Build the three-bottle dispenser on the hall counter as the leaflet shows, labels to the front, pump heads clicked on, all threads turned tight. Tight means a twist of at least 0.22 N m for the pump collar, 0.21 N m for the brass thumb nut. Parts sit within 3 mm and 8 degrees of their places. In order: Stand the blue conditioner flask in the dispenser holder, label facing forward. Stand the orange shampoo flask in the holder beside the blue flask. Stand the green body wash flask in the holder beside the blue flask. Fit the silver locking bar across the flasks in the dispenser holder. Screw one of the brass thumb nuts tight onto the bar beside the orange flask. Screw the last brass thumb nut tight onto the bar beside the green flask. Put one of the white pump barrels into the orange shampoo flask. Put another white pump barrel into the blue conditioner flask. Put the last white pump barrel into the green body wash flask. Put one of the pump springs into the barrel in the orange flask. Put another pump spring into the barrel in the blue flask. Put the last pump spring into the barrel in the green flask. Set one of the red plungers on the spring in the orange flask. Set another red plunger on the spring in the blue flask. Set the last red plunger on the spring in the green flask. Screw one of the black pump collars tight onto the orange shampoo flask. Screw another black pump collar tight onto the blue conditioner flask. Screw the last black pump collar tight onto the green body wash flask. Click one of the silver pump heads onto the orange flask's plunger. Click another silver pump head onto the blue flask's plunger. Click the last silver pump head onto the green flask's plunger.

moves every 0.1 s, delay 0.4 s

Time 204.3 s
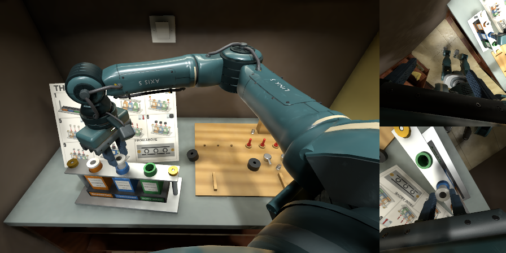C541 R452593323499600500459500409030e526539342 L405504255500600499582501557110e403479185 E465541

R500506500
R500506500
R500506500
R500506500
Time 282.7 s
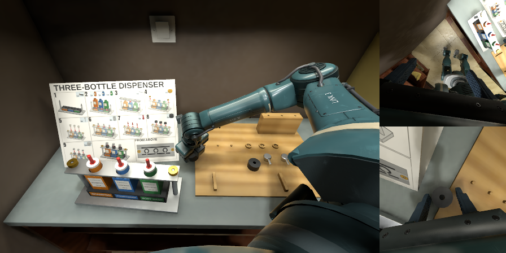C541 R501632360500595531575479563055e569548339 L405504255500600499582501557110e403479185 E465541

R500500500
hold
hold
hold
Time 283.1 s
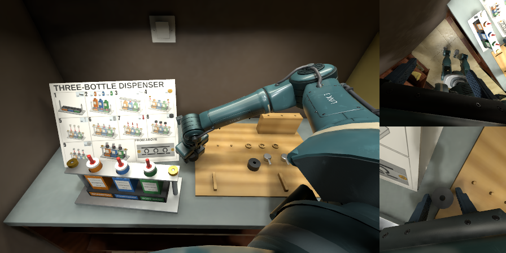C541 R501634360500595531575479563055e569548339 L405504255500600499582501557110e403479185 E465541

hold
hold
R500500500500500500478
hold
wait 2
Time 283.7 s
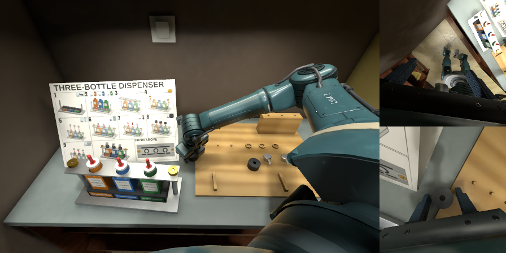C541 R501633360500595531575479563055e569548339 L405504255500600499582501557110e403479185 E465541

hold
hold
R500484500
R500467500
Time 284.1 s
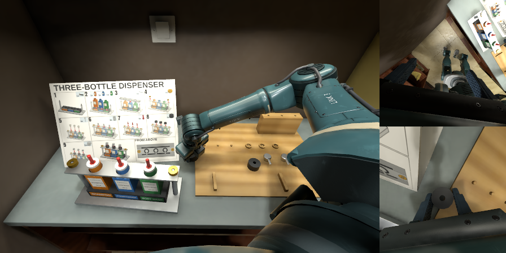C541 R501633360500595531575479563042e569548339 L405504255500600499582501557110e403479185 E465541

R497448499
R492439497500499501500
R480437493500496502500
R468441488500493503500
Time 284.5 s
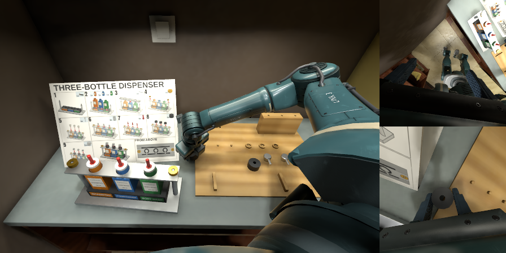C541 R501629360500595531575480563042e570548338 L405504255500600499582501557110e404479185 E465541

R454453482499489504500e473482509
R444464478499487506500e464483510
R438474475499486507500
R436480474499485507500
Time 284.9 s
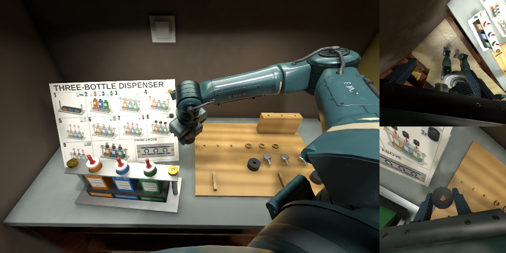C541 R496605358497595531573481566042e572540338 L405504255500600499582501557110e403479185 E465541

R434483472499485508500
R434486472498485508500
R434490472498484508500
R435493472498484507500
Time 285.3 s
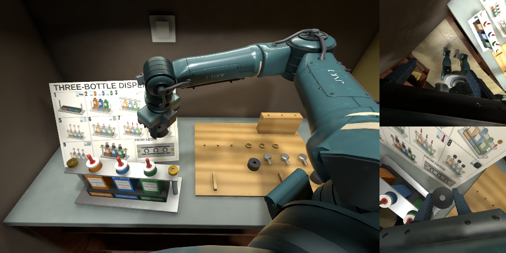C541 R469589347482594527558488580042e554532342 L405504255500600499582501557110e404479185 E465541

R442498475498486506500
R451502478498489505500
R465507485498492504500
R479509492499495503500
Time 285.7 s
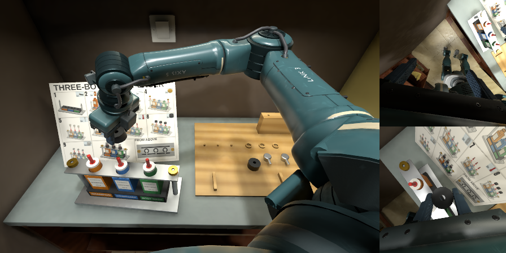C541 R442585335467593519540496592042e534533343 L405504255499600499582501557110e404479185 E465541

R491508497
R498504499500499501500
hold
hold
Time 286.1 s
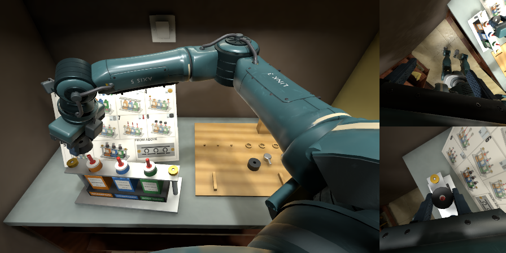C541 R427586328461591512529500596042e523535341 L405504255500600499582501557110e404479186 E465541

hold
R501500500
R503501499
R505501498
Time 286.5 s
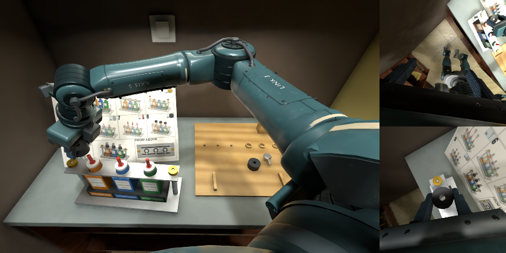C541 R426588327459591511527500596042e521536340 L405504255500600499582501557110e404479185 E465541

R506502498
R505503499
R504504498e504497501
R504504498e504497501
R504504498e504499501
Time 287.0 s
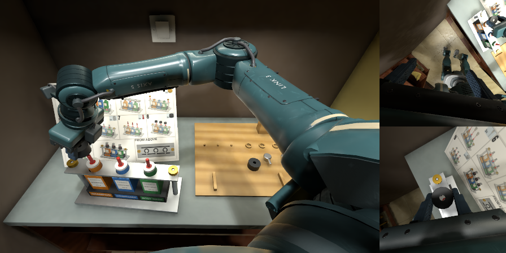C541 R427588327459591511527500596042e523537341 L405504255500600499582501557110e404479185 E465541

R504505499e503503501
R503505499
R503505499
R502506499
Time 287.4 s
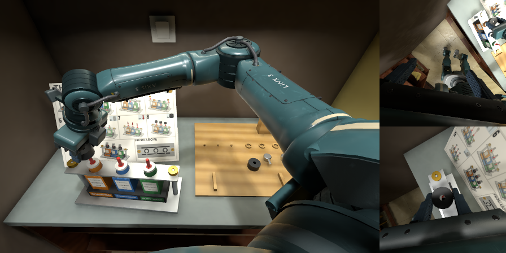C541 R429590326459591511527500596042e524536341 L405504255500600500582501557110e404479185 E465541

R501505499
R501506499
R501505500
R501504500
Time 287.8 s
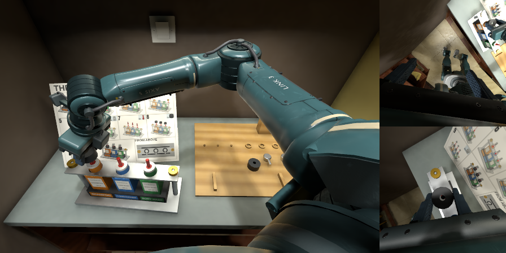C541 R430592326459591511527500596042e525537341 L405504255500600500582501557110e403479185 E465541

R500503500
R500504500
R500505500
R500505500
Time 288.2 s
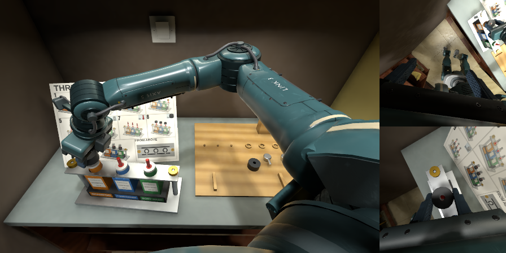C541 R431594326459591511527500596042e525539341 L405504255500600499582501557110e403479185 E465541

R500506500
R500506500
R500505500
R500503500
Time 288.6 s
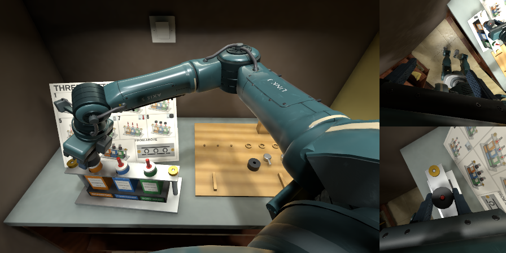C541 R431596326459591511527500596042e525540341 L405504255500600499582501557110e403479185 E465541

R500505500
R500500500500500500500
hold
hold
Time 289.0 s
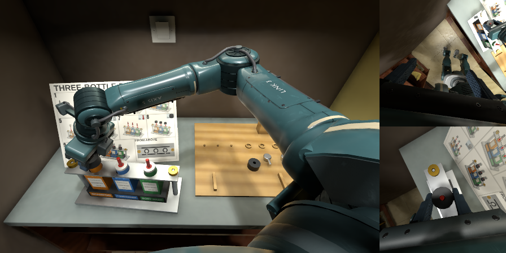C541 R430598326459590512527500596042e525540341 L405504255500600500582501557110e403479185 E465541

hold
hold
hold
hold
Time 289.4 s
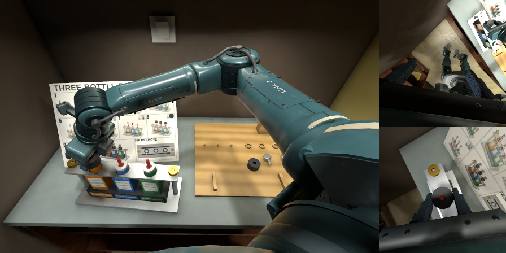C541 R430598326459590512527500596042e525540341 L405504255500600499582501557110e403479185 E465541

R500501500
R500502500
R500503500
R501503500500500499500
R501504500
hold
R500503500
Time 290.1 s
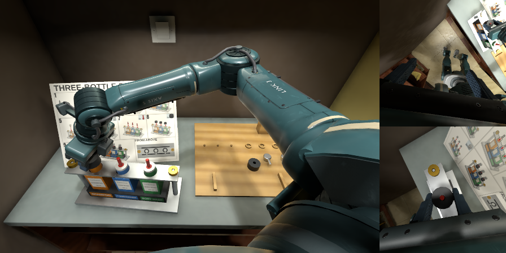C541 R430598326459590512527500596042e525541341 L405504255500600500582501557110e403479185 E465541

R500503499
R500504500
R500503501
hold
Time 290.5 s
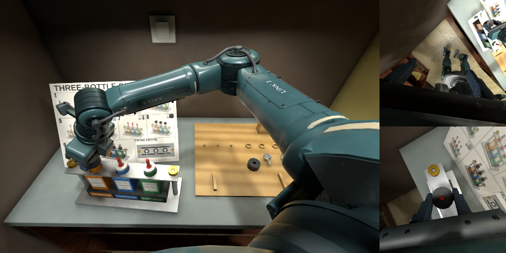C541 R430598326458590512527500596042e525541342 L405504255500600500582501557110e403479185 E465541

R501504501
R502503501
hold
R502504500
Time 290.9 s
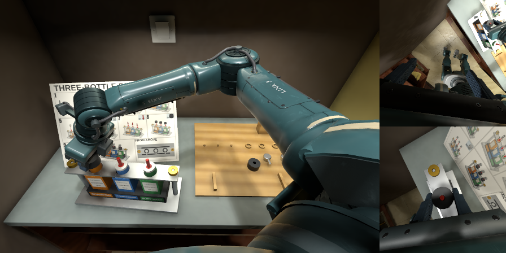C541 R430598326459590512527500596042e525541342 L405504255500600500582501557110e403479185 E465541

R501504499
R501503499
R501503498
R500504498
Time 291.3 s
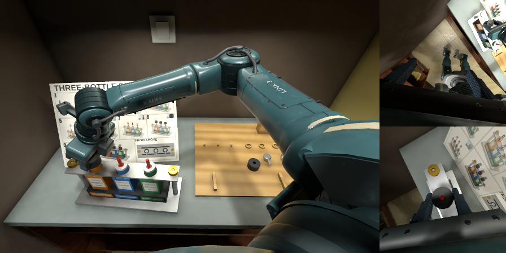C541 R431598326458590512527500596042e525541342 L405504255500600500582501557110e403479185 E465541

R499504499
R499503500
R499503500
R498504500
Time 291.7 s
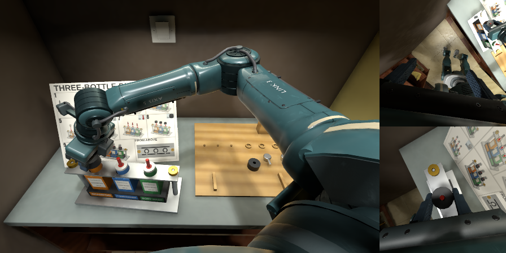C541 R431598325458590512528500596042e525541341 L405504255500600500582501557110e403479185 E465541

R499503501
R500503501
R500503502
R501504502
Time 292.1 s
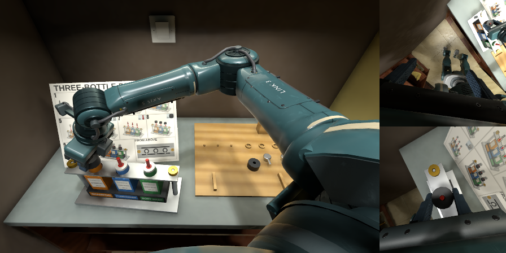C541 R430598325459590512528500596042e524540341 L405504255500600499582501557110e403479185 E465541

R502503503
hold
R503504502
hold
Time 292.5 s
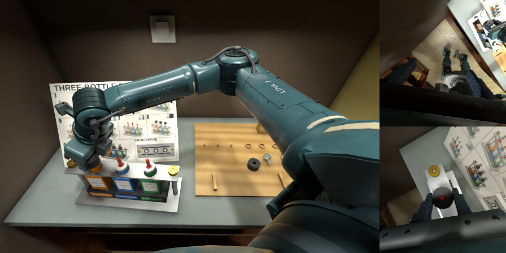C541 R430598326459590512527500596042e525541341 L405504255500600500582501557110e403479185 E465541

R503503501
R502503500
R503504499
R502504498
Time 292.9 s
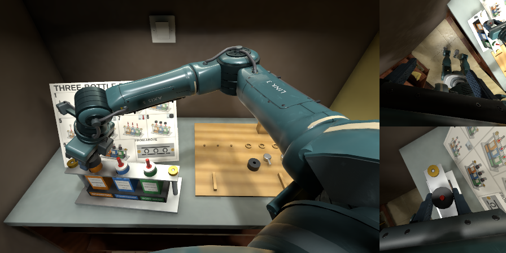C541 R431598326458590512527500596042e526541342 L405504255500600500582501557110e403479186 E465541

R502503498
R502504498
R501504497
R500504497
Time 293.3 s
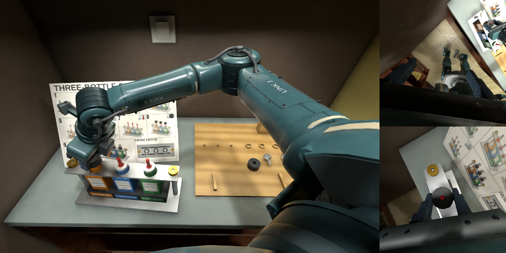C541 R431598326458590512527500596042e526541342 L405504255500600500582501557110e403479185 E465541

R499503498
R499504499
R498503499
R498503499
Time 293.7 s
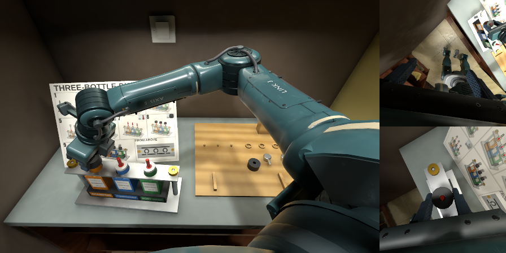C541 R431598325458590512528500596042e526541342 L405504255500600499582501557110e403479185 E465541

R497503499
hold
R498503500
hold
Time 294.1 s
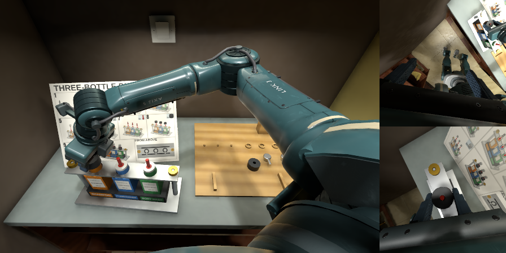C541 R430598325459590512528500596042e525540341 L405504255500600499582501557110e403479185 E465541

R498503500
R499503501
R499503502
R499503503
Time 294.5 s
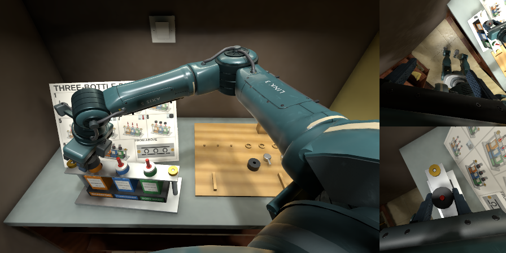C541 R430598325459590512528500596042e524540341 L405504255500600499582501557110e403479185 E465541

hold
R501504503
R501503504
R501503505
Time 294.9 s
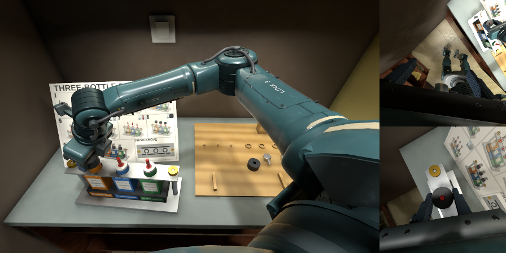C541 R430598325459590512527500596042e524541341 L405504255499600500582501557110e403479186 E465541

R502504504
R503504503
R503503502
R503504501
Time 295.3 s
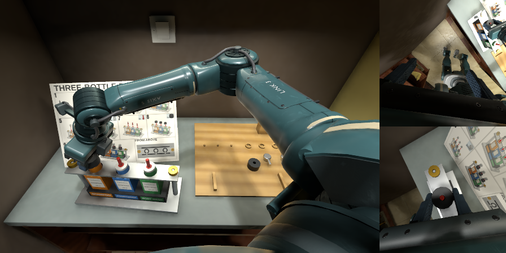C541 R430598326459590511527500596042e525541342 L405504255500600500582501557110e403479186 E465541

R504504501
R505504501
R504503500
R502504499
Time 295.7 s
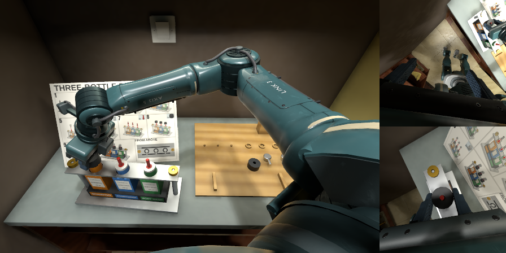C541 R430598326458590511527500596042e526541342 L405504255500600500582501557110e403479186 E465541

R501504498
R501504497
R500503497
R500504497
